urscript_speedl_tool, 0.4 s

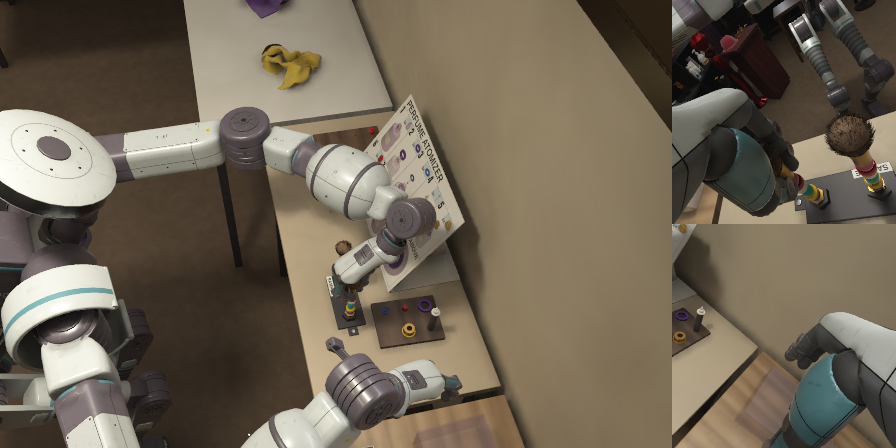R 159 1112 413, 0 100 0, 91 0 41, 119, tips 21 -14 152, 30 130 154, 6 130 155. L 73 1273 740, 1 100 -2, 88 0 48, 6, tips 22 -43 153, 33 -69 155, 9 -70 154. Camera 1409, 2 81 59, 100 -3 0

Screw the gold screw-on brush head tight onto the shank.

speedl(in_tool([0.000, 0.000, 0.000, 0.00, 0.00, 0.00]), a=5) # right
rq_move(0) # right
set_thumb([0.000, 0.000, 0.000]) # right
set_index([0.000, 0.000, 0.000]) # right
set_middle([0.000, 0.000, 0.000]) # right
speedl(in_tool([-0.001, 0.001, -0.002, 0.01, -0.01, 1.26]), a=5) # left
rq_move(255) # left
set_thumb([-0.002, 0.028, 0.010]) # left
set_index([0.004, -0.017, 0.006]) # left
set_middle([0.002, -0.011, 0.006]) # left
